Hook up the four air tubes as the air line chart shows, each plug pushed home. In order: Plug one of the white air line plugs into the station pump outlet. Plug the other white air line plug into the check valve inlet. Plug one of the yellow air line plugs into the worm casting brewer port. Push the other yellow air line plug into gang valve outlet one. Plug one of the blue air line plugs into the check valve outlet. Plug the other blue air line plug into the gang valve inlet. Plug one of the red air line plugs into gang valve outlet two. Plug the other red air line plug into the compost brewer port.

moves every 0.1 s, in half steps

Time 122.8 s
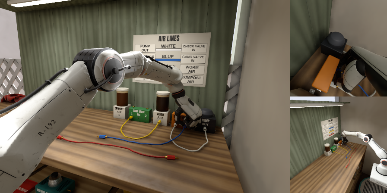C511 R553574442487594530592523468000t522551654i526578657m509564589r485561579l469560572e470501344

hold
R500498500500496500500
R499498496500494500500
R497498493500496498500
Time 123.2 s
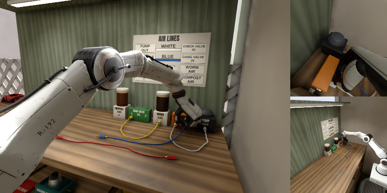C511 R553574441486594530593523470000t523551654i526578657m509564589r485561579l469560572e470499343

R497498493502498499500
R497498493500498500500t503518490i504482488m500501499
Rt503517491
R497498495t503520489i505480487
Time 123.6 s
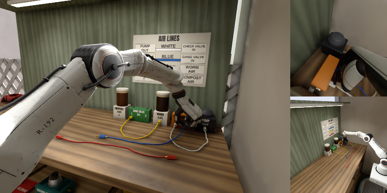C511 R553574441486594531593523471000t524550654i526578657m509564588r485561579l469560572e470498342

Rt503522488i505478485m500500501
Rt502517491i503483489
R499498496t501506497i501494497m500499500
R498496500t499499500i499500500m500500499l500500501
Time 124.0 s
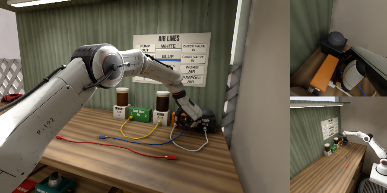C511 R553575441486594530593523471000t525550655i530578658m509564589r485561579l469560572e470498342

Rt499498500i497501500l500500501
Rt500498500i499502500l501500500
R499494496t500497500i499502499l501500500
R497486493t500495500i498507499m500499503r500499502l501499501
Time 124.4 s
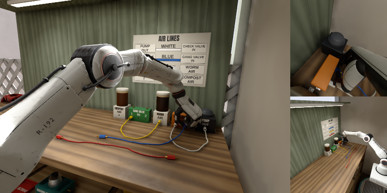C511 R553574441486594530593523471003t524548655i526580657m509564588r485561579l468560572e470498342

R496474489t500497500i498508499m500498509l500500504
R494464482t501500500i499505500m500498512r500497508l500498505
R488456464m499498511r500498505l501497508
R481454448m499500508r500498509l502497507
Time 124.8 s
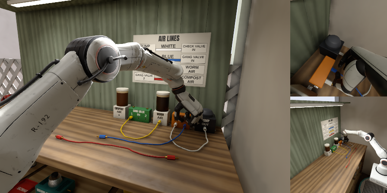C511 R551567437487594531593523471007t524546655i525587657m509562600r486558586l468557578e467493338

R477460433m500500503r500499507l501500504
R476470429m500501503r500499506l501500502
R478478437r500500503l501500502
R484484453
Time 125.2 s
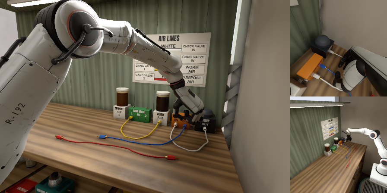C511 R546560423487594531593522472007t525546655i525588657m509562604r486557593l470556583e461481326

R491492475m500500501r500500501
Rl500499501
R498500500
hold
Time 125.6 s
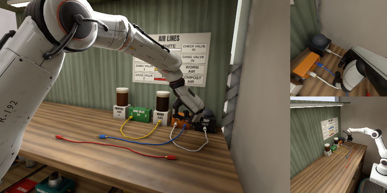C511 R545560420487594531593523471007t525546655i525587657m509562605r486557594l470555584e459480324

R499496498
hold
hold
hold
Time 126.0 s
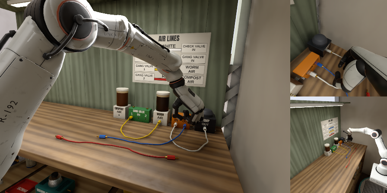C511 R545560420486594530593523471007t525546655i525587657m509562605r486557594l469555585e459480324

R484498496500492498500t500494500i500505499
R466494494501482496500t499492500i499507499
R453492491501474496500
R449492490501468496500
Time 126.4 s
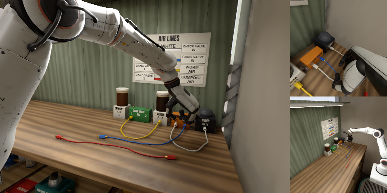C511 R538559419484595529597520486018t524539655i524594656m509562605r486557594l469555585e455476319

R449492490503466495500t500499500
R445492489503466495500
R445492489503466495500
R447492490503466497500
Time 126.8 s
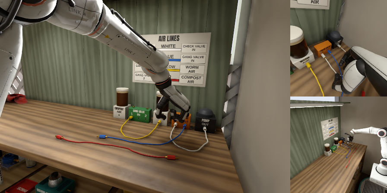C511 R526558417482595526598516513018t524538655i524594656m509562605r486557594l469555585e448471310

R447492490503466497500
R447492490503466497500
R447492490505466497500
R446492492505464497500
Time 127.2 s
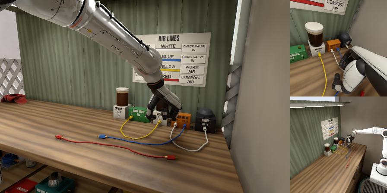C511 R514557415479595523592511539018t524538655i524595656m509562605r486557594l469555585e442468302

R446492492505464497500
R447492490504466499500
R445494489504466499500
R446496492506466499500
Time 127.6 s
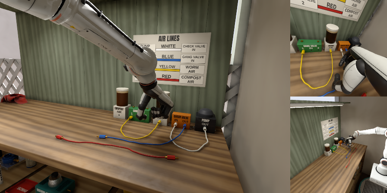C511 R502556413476595519578507562018t524538655i524595656m509562605r486557594l469555585e437466296

R445498491506464499500
R446500492504464501500
R446502492504466501500
R445506491506466501500
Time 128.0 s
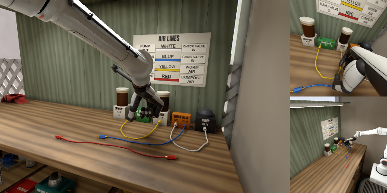C511 R490556411473595516559503581018t524538655i524595656m509562605r486557594l469555585e434466291

R446508492506466501500
R446510492505464503500
R446512492505464503500
R448514492505464503500
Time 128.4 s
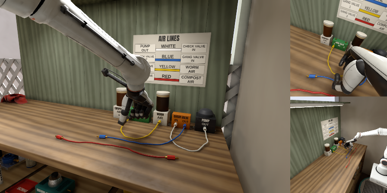C511 R478559409470595512535500594018t524538655i524595656m509562605r486557594l469555585e433466290

R448516492505466503500
R448518494507466506500
R448518494507464506500
R452520493505466505500
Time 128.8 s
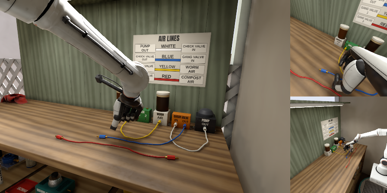C511 R468562408467594508512496599018t524538655i524595656m509562605r486557594l469555585e435466292

R462516495503476505500
R476508497501488502500
R488502497
R497500497500498502500
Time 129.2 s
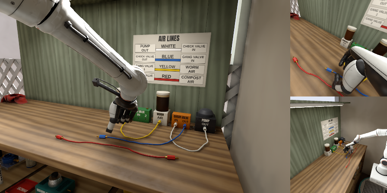C511 R462565407465594506501494600018t524538655i524595656m509562605r486557594l469555585e435466293

hold
R502498500
hold
hold
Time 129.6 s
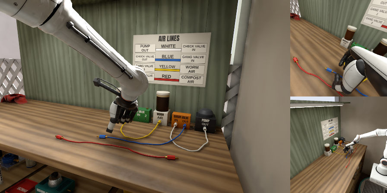C511 R462565407465593505500495600018t524538655i524595656m509562605r486557594l469555585e436466294

R487508503498502501500
R475520511494504501500
R467534517492504500500
R463540518490506500500
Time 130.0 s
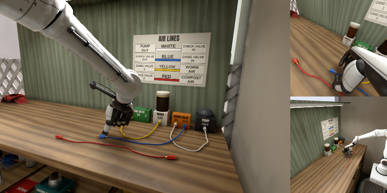C511 R456570410464593501503500600018t524538655i524595656m509562605r486557594l469555585e436466296

R471538512492506500500
R480530506494504501500
R490522500
R496512499498502500500
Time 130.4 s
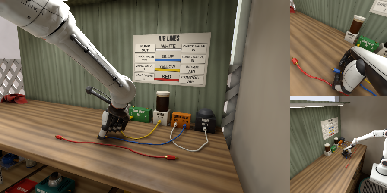C511 R452577411464593497505505600018t524538655i524595656m509562605r486557594l469555585e437467299

R499506498
hold
hold
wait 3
R502498499
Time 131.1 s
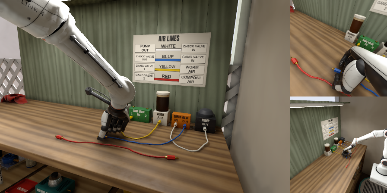C511 R452577411464593497506506600018t524538655i524595656m509562605r486557594l469555585e437467300

hold
hold
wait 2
R500502498
R500504498
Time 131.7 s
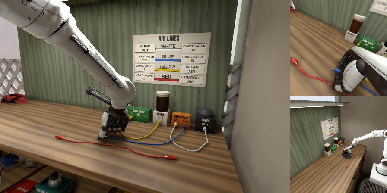C511 R452578411464593497506506600018t524538655i524595656m509562605r486557594l469555585e438467300

R501506496500498500500
R501508496
R500508498
R500508498
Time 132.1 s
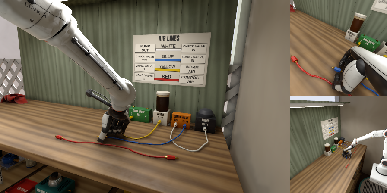C511 R452579410464593497505506600018t524538655i524594656m509562605r486557594l469555585e438467301

R500508498
R500498498i500501501
hold
Ri499501502
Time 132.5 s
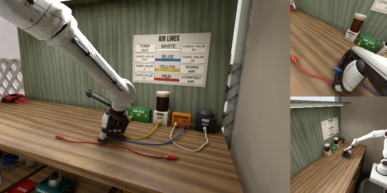C511 R452579410464593497505506600018t524538655i524594656m509562605r486557594l469555585e438467301

hold
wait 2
Rt500505500i500496500
Ri501495500
Ri501495500
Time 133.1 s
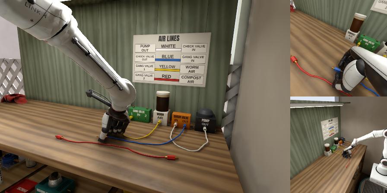C511 R453579410464593497505506600012t524543655i525590656m509562605r486557594l469555585e438467301

R500500498500498500500t501502500i501495500
Ri500495500
Rt500502500i500495500
Rt500503500i500495500
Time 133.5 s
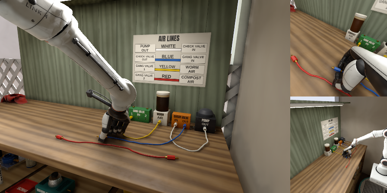C511 R453579410464593496504506600007t524545655i525585657m509562605r486557594l469555585e438467301

Rt500504500i501495500
Rt500504500i501495500
Rt500504500i501495500
Rt500499500i500499500
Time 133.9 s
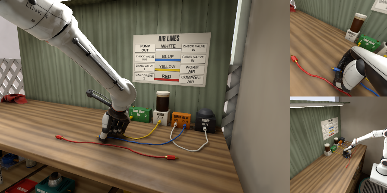C511 R453579410464593496504506600001t524548655i526580657m509562605r486557594l469555585e438467301

Rt501506497i501494496m500500499r500500498l501501499
Rt502515492i503486491m500500496r500500496l501501496
Rt503523488i504479487m500500495r500500496
Rm500500495r500500496l501501496
